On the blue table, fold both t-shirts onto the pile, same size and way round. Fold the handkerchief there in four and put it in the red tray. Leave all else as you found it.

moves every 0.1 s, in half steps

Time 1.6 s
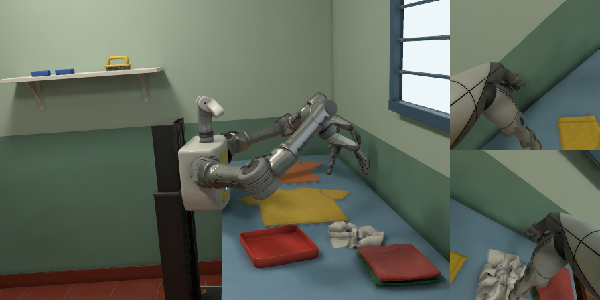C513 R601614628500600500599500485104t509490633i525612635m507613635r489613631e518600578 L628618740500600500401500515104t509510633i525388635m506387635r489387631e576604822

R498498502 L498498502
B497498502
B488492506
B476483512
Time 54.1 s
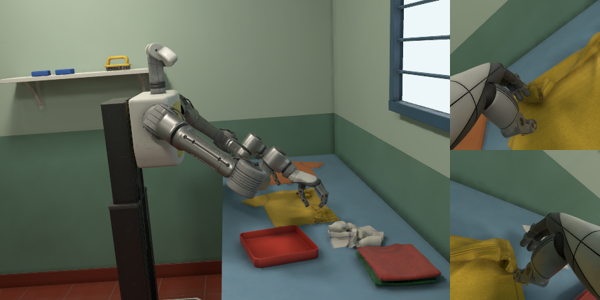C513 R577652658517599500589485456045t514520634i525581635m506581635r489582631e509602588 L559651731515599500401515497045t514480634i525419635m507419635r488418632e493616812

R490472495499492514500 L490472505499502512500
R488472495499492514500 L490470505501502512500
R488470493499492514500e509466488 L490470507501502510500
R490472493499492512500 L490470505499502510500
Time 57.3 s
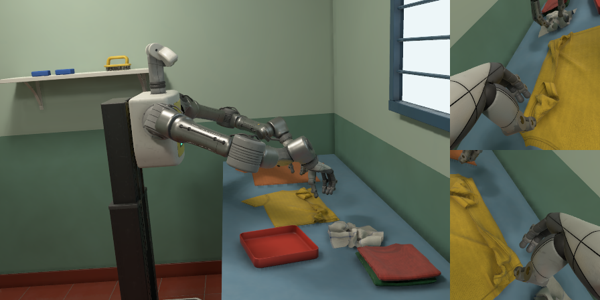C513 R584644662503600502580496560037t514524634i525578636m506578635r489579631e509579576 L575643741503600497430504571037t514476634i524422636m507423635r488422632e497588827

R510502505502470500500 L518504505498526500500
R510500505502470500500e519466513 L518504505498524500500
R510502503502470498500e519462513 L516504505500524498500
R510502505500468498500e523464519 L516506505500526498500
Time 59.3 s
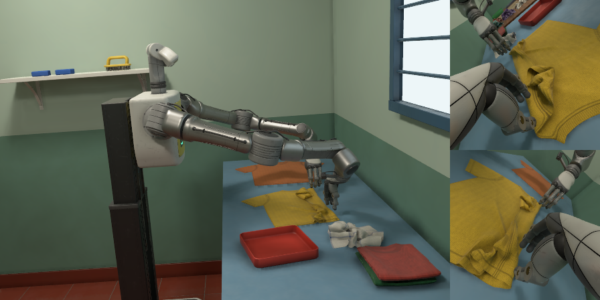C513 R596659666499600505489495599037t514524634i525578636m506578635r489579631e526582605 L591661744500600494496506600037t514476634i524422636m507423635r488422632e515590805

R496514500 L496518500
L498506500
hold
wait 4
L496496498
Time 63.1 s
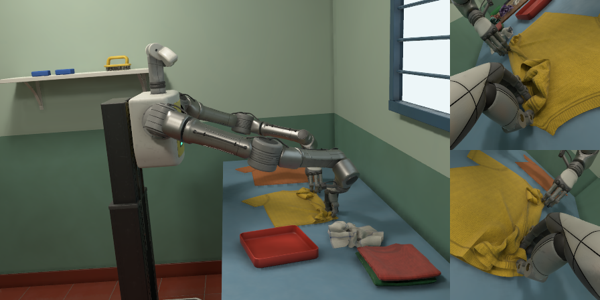C513 R596669667500600505489495599009t518543630i524565633m506571634r489572631e526589610 L592668743501600495496505600011t518458630i524433633m506428633r489428632e516594802

Rt503532485i498481493m500489496r500496500 L498504496t504466484i498521492m500511496r500503500
R496500504t501521490i498484494m500492498r500496500 L498502498t501479490i498517494m500510498r500505500
R496500504t501518491m500495499r500495500 L496504496t501482491i498518494r500505500
R498500506t501520490i499482493m500494499r500496500 L496506496t501481490i498519493m500505500r500505500
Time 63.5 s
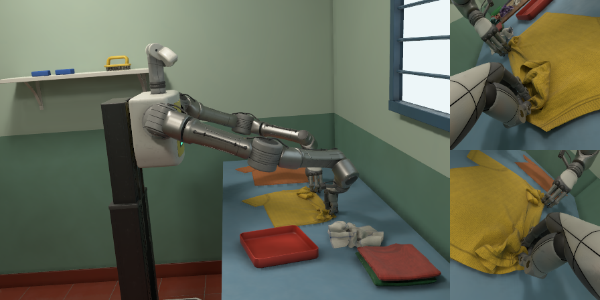C513 R596668668500600505489495599000t519549628i524565634m506565632r489567631e526589610 L592668742501600495496505600000t519449628i524435634m506439631r489433632e516594801

R498504506t501520490i498481493m500493498r500496500 L498506496t501481490i498520493m500504500r500505500
Rt502522489i498480493m500492498r500497500 L498508496t501480490r500505500
R496504504t502524487i497479492m499491497r500497500 L496508494t501480491i498521493m500503500
R498504506t502526486i498477491m499491497r500497500 L496510494t502477488i498523491m500503499r500503500
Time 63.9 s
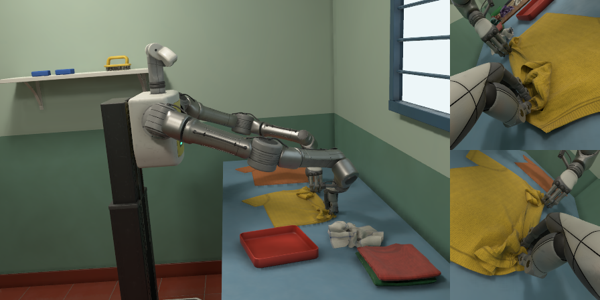C513 R596668668500600505489495599000t519549629i524564634m506563633r489563631e526589611 L592668741501600495496506600000t519449629i525436635m506443631r489438632e516594801

R498506506t503528485i497476490m499490496r500497500 L498510494t502476487i497524490m500504499r500503500
R498506506t503528484 L496510494t503474486i495524490m500505499r500504500
R496504504t503528484m500489496r500497500 Lt503474485
Rt503526485i489481492r500497500 L494508498t502476486i489519492m499506498r500503500
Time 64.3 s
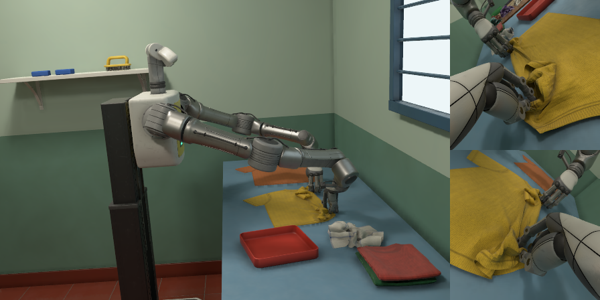C513 R596668670500600505489495599000t519553628i532559634m506559632r489560631e527589612 L592668740501600494496506600000t520444628i532442634m506445632r489442632e517594800

R496504502t503526485m500492497 Lt502475485i489520491m499506498r500503500
Rt503527484i489480491m500491496r500498500 Lt502475485i489521491m499506498
Rt503527484i488479491m500490496r500498500 L498510498t502476485i490525489r500503500
R498504500t503527484i490477490r500498500 Lt502476485i491528487m500504499
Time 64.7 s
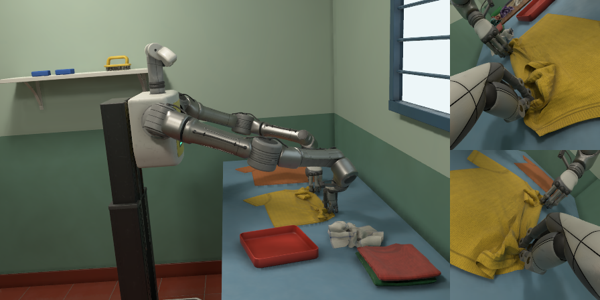C513 R596668670500600505489495599000t520554629i528563636m506558633r489557631e527589612 L592668740500600494496506600000t520442628i528438636m505450630r489445632e517594800

Rt503527484i493472487m500490496r500498500 L500510498t502476484i492529486
Rt503528483i492472487r500498500 Lt502475484i492529486r500501499
Rt503528482i493471486m500489495 Lt502475484m500502499r500501499
R498506500t503528482 Lt502475484
Rt503528482r500499500 Lt503475484i492530486m500502499r500501500
Rt503528482m499489495 Lt503475483m500502499
Rt503528482 L498510500t503475483
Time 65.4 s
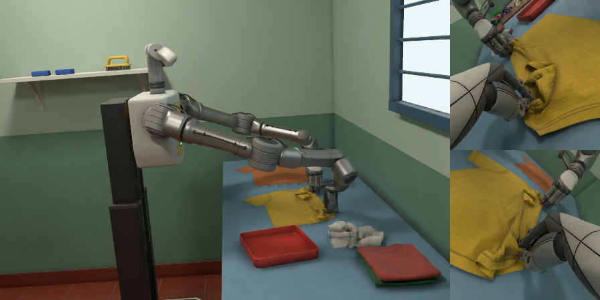C513 R596668670500600505489495599000t520554629i527563636m506558634r489554631e527589612 L592668740500600494496506600000t520442628i528438637m505452630r489447631e517594800

R498500500t503528482 L498504500t503474483i492531485m500502499r500501500
R496492500500502500500t503528482 L496498500t503474482
R492482500t503528482 L492486500t503474482
R488470499500502498500t503528482 L486474501t503474483
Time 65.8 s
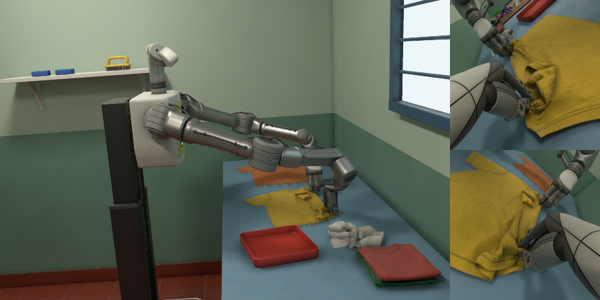C513 R595666670500600505490495599000t520554629i527563636m506558634r489554631e526588609 L591666740500600495496505600000t520442629i527437637m505453629r489448631e516594801

R482462499498500494500t503528482i493470486 L480466501500500496500t503474483
R474462498498500494500t503528482 L472462498500502492500t503474483
R470464498500500494500t503529482 L468464500500502492500t503474483
R468464498502502492500t503529482 L468466500500500492500t503474482
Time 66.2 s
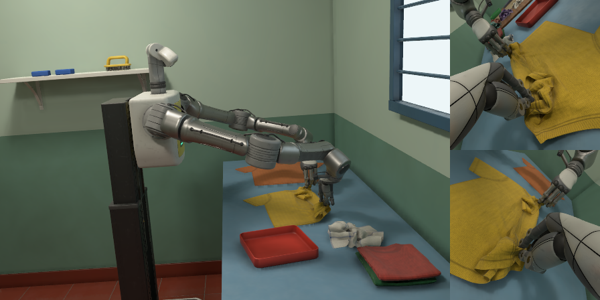C513 R591658670504600505490496599000t520554630i527563637m506558634r489554631e524583600 L586659740505600496497505600000t520441629i527437637m505453629r489448631e512590809

R466466498500502492500t503529482e485472457 L466468500498500492500t503474482
R464468500500500492500t503529481m500489494 L464470500498500492500t503474482m500502500
R462468500500500492500t503529481r500499500 L462470500498500494500t503474482
R462470500500500494500t503529481 L462468500500500494500t503474482e482480529
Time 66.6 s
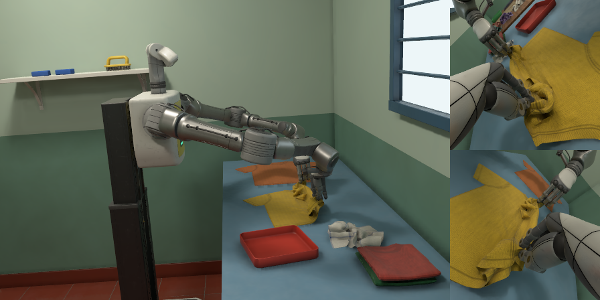C513 R583652669511599505491496600000t520554630i527564637m507558634r489553631e520577589 L579652740511599495497505600000t520441629i527437637m505454630r489448631e507587818

R464468498500500494500t503529481 L464468500500500492500t503473482i492533485e484478527
R464468498500500494500t503529481 L464468500500500492500t503473482
R464468498500500494500t503529481 L464470500498500494500t503473482
R468468500500500492500t503529481 L466468498498500494500t503472481
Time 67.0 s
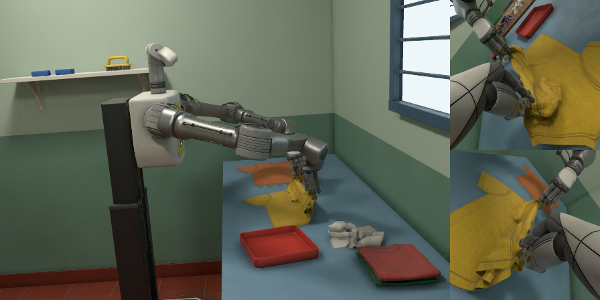C513 R577645669516599505491497600000t520554630i527564637m507558634r489553631e516572582 L572646740516599495497505600000t520441629i527437638m505454630r489448631e502582825

R468468500500502492500t503529481 L468468498500500494500t503472481i491533484m500502499
R468468498500502494500t503529481 L468468498500500492500t503472482
R468466498500500494500t503529481 L466468498498502492500t503473482
R468466498500500492500t503529481 L466468498498502494500t503473482
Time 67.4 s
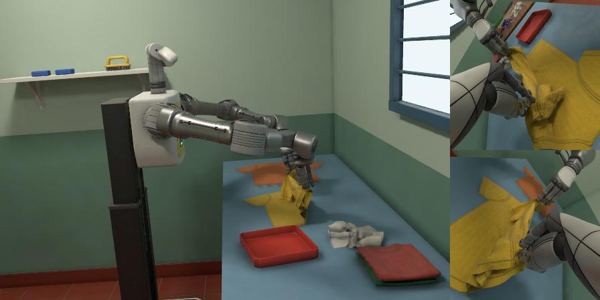C513 R571638669521598505492497600000t520554630i527564637m507558634r489553631e512568576 L565639739522597495498506600000t521440629i529438638m506455630r489448631e497579830

R468468498500500492500t503529481i493469485e483478479 L468468500500500494500t503473481
R466468498500500492500t503529481e485480483 L466468498500500492500t503473481
R468468498500500492500t503529481e483480481 L466466498500500492500t503473481
R468468498500500494500t503529481 L468468498498500494500t503473482
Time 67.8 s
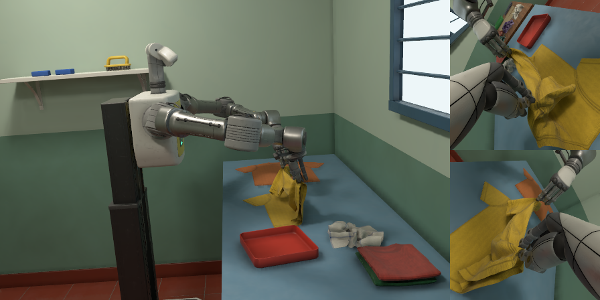C513 R564632668527596505492497600000t520554630i527564637m507558634r489553631e508563571 L559632739527596495498505600000t521440629i529438638m506455630r489448631e493576834

R470472500500500494500t503529481 L470472498498500494500t503473482
R476474501500500494500t503529481 L474474498500500494500t503473482
R480482499500500496500t503529481 L480480499500500496500t503473481
R486486497t503529481 L486486499t503473481
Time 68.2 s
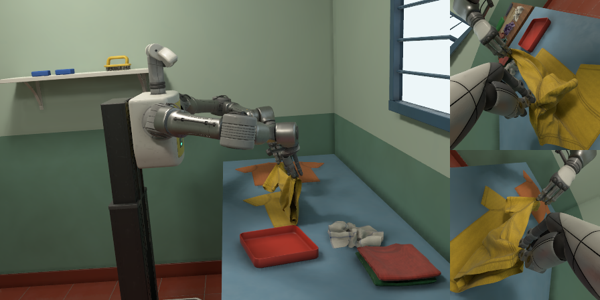C513 R560627668530595505492497600000t520554630i527564637m507558634r489553631e505560568 L555627739531595495498506600000t521440629i529438638m506455630r489448631e489574837

R492492500t503529481 Lt503473481
Rt503529481 L496496498t503473481
Rt503529481 L498498500t503473481
R498500500500500498500t503529481 Lt503473481
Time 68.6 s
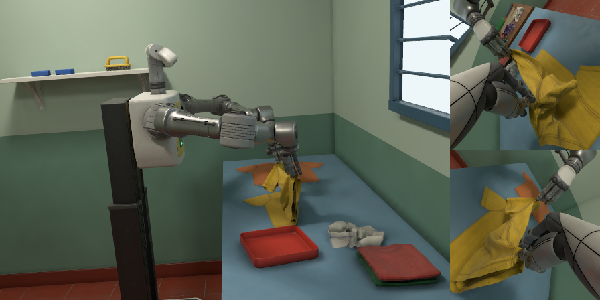C513 R560626668530595505492497600000t520554630i527564637m507558634r489553631e504560567 L554627739531595495498506600000t521440629i529438638m506455630r489448631e489573837

Rt503529481 Lt503473481
Rt503529481 Lt503473481
Rt503529481 Lt503473481
R498498500t503529481 Lt503473481
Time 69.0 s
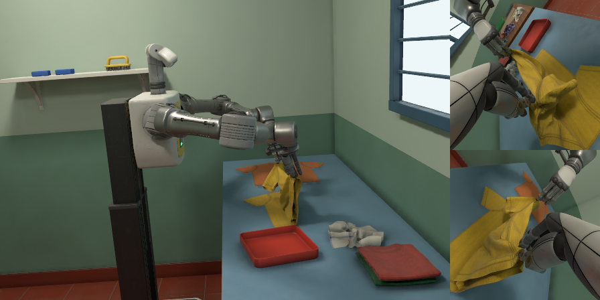C513 R560627668531595505492497600000t520554630i527564637m507558634r489553631e504560567 L554627739531595495498506600000t521440629i529438638m506455630r489448631e489573837

Rt503529481 Lt503473481
Rt503529481 Lt503473481
Rt503529481 Lt503473481
Rt503529481 Lt503473481
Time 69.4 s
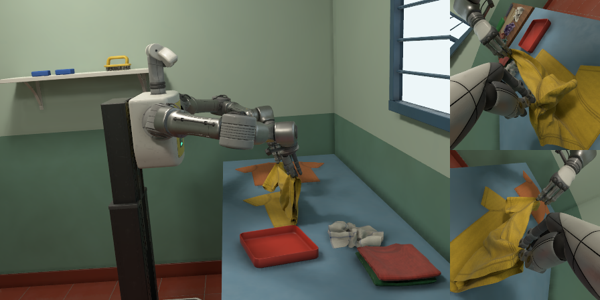C513 R560626668531595505492497600000t520554630i527564637m507558634r489553631e504560567 L554627739531595495498506600000t521440629i529438638m506455630r489448631e489573837

Rt503529481 Lt503473481
Rt503529481 Lt503473481
Rt503529481 Lt503473481
Rt503529481 Lt503473481
Rt503529481 L498498498500500498500t503473481 B492499500
Rt503529481 Lt503473481 B477498500
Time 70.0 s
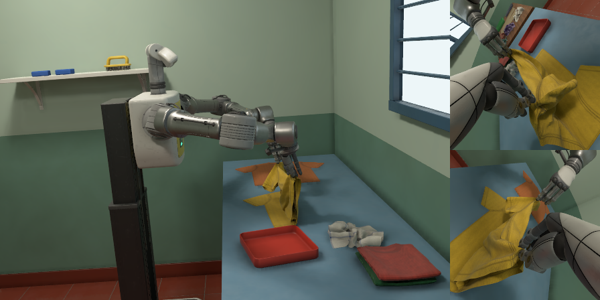C513 R559627668530595505492497600000t520554630i527564637m507558634r489553631e503560567 L554627739531595495498506600000t521440629i529438638m506455630r489448631e488573837

Rt503529481 Lt503473481 B462498500
Rt503529481 Lt503473481 B454497500
Rt503529481 Lt503473481 B455497499
Rt503529481 Lt503473481 B464498499
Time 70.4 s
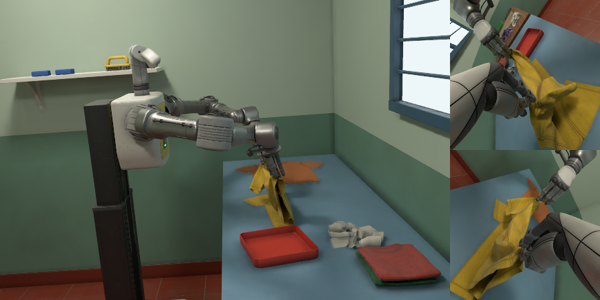C513 R540625666531595505492497600000t520554630i527564637m507558634r489553631e485560565 L534626737532595495498506600000t521440629i529438638m506455630r489448631e470573836

Rt503529481 Lt503473481 B481499500
Rt503529481 Lt503473481
Rt503529481 Lt503473481
Rt503529481 Lt503473481
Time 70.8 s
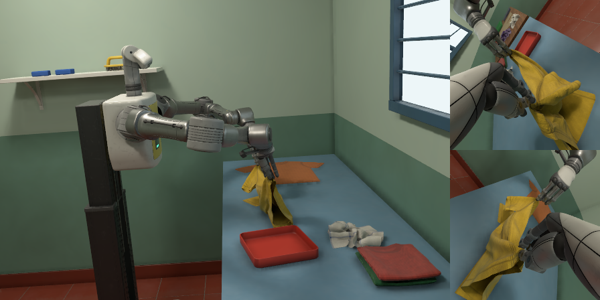C513 R537627666530595505492497600000t520554630i527564637m507558634r489553631e481560566 L532628737531595495498506600000t521440629i529438638m506455630r489448631e466574835

Rt503529481 Lt503473481
Rt503529481 Lt503473481
Rt503529481 Lt503473481
Rt503529481 Lt503473481
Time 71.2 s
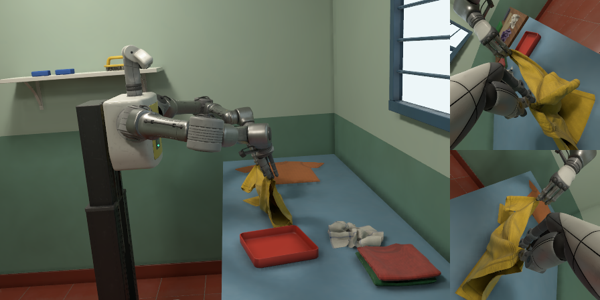C513 R536626666531595505492497600000t520554630i527564637m507558634r489553631e481560565 L531627737532595495498506600000t521440629i529438638m506455630r489448631e466573835

Rt503529481 L502502500t503473481
Rt503529481 Lt503473481
Rt503529481 Lt503473481
R494498500t503529481 Lt503473481
